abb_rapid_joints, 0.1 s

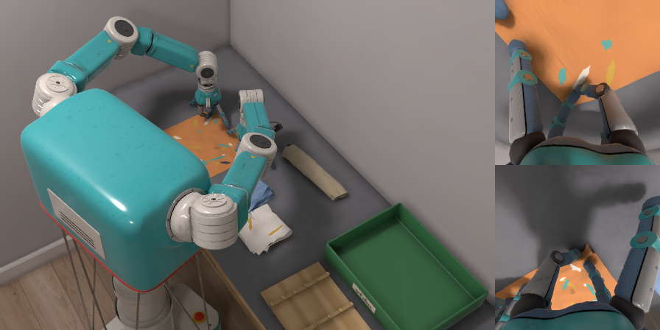R joints 76 -5 -70 30 -108 76 53, 516 38 12, -1 2 -100, -100 7 1, 13, tips 0 -3 123, 96 0 108, 0 23 122, -93 0 111. L joints 79 40 -100 68 -82 59 -138, 543 241 11, 0 -1 -100, -100 -1 0, 0, tips 0 6 121, 86 0 117, 0 -3 119, -83 0 119. Torso joints 435. Base. Camera -490 -829 1484, 49 43 -76, 67 -74 2
T_ROB_R: MoveAbsJ [75.9,-5.3,-70.0,30.1,-107.5,76.3,53.0], vmax, fine, tool0;
T_ROB_R: g_MoveTo 12.7;
T_ROB_R: Set_thumb [0.0,-3.4,122.8];
T_ROB_R: Set_index [96.1,0.0,108.4];
T_ROB_R: Set_middle [0.0,22.7,122.1];
T_ROB_R: Set_ring [-93.4,0.0,111.1];
T_ROB_L: MoveAbsJ [78.9,40.2,-100.5,68.1,-81.7,58.8,-137.9], vmax, fine, tool0;
T_ROB_L: g_MoveTo 0.0;
T_ROB_L: Set_thumb [0.0,5.5,120.9];
T_ROB_L: Set_index [86.2,0.0,116.7];
T_ROB_L: Set_middle [0.0,-3.2,118.9];
T_ROB_L: Set_ring [-83.2,0.0,118.6];
Set_torso [434.9];
Set_base [0.0,0.0,0.0];

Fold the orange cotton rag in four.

T_ROB_R: MoveAbsJ [75.7,-5.9,-70.0,28.9,-107.4,76.0,52.4], vmax, fine, tool0;
T_ROB_R: g_MoveTo 11.1;
T_ROB_R: Set_thumb [0.0,0.6,122.8];
T_ROB_R: Set_index [95.7,0.0,108.6];
T_ROB_R: Set_middle [0.0,24.0,122.8];
T_ROB_R: Set_ring [-96.0,0.0,108.9];
T_ROB_L: MoveAbsJ [78.7,40.0,-100.5,67.6,-81.6,58.8,-138.2], vmax, fine, tool0;
T_ROB_L: Set_thumb [0.0,2.5,122.9];
T_ROB_L: Set_index [96.4,0.0,107.9];
T_ROB_L: Set_middle [0.0,-6.7,123.2];
T_ROB_L: Set_ring [-96.0,0.0,108.0];
